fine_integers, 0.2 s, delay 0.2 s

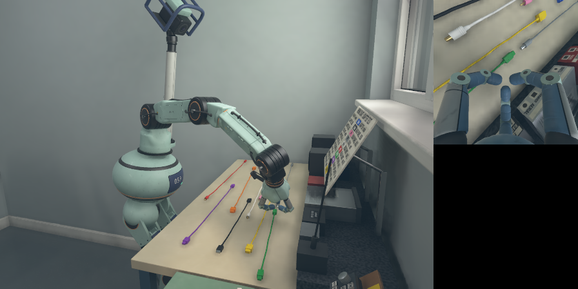R 569 -226 50, -1 57 -82, 86 42 28, 15, tips 0 -16 132, 13 8 133, -13 7 132. Base. Camera 692 -1206 487, -32 92 -21, 95 32 -3
56867,-22602,5013,-13626,-23794,-7384,1497,0,-1562,13233,1341,779,13277,-1342,740,13209,0,0,0

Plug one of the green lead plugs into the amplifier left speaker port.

56988,-22320,4506,-13637,-23810,-7403,1484,0,-1504,13151,1367,804,13248,-1371,746,13226,-3,-4,0
